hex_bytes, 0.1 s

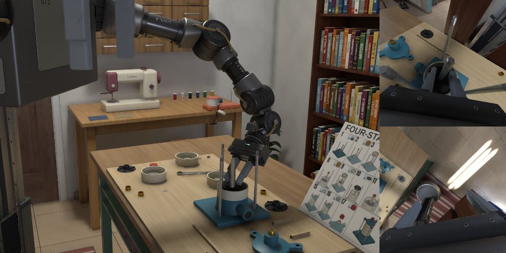R -93 43 477, 0 100 0, -22 0 -98, 110. L 129 460 1140, -51 64 -58, -75 0 66, 31. Base. Camera 579, 0 26 97, 100 0 0

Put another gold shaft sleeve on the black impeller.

8008008008008008000008C67FD758800800800B7B800800800
